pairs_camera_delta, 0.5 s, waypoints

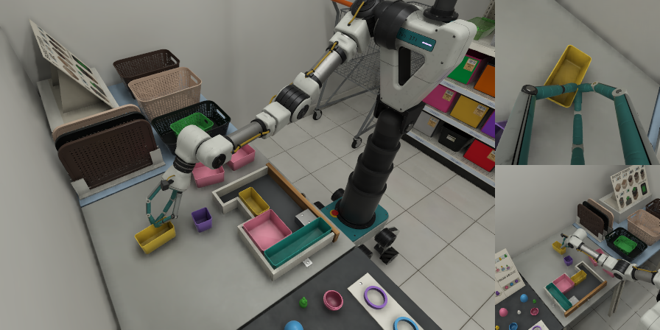R -282 179 923, -46 84 29, -64 -54 54, 0, tips 0 -6 198, 3 3 199, -4 3 198. Base. Camera 829, 0 -71 -70

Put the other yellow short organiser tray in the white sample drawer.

position x=+53 y=-77 z=-23 rotation rx=-0.6 ry=+0.5 rz=+1.3 grip=+56 thumb thumb_x=+0 thumb_y=+31 thumb_z=-15 index index_x=-38 index_y=-24 index_z=-25 middle middle_x=+37 middle_y=-22 middle_z=-25 | base forward=+0 left=+0 turn_left=+0.0
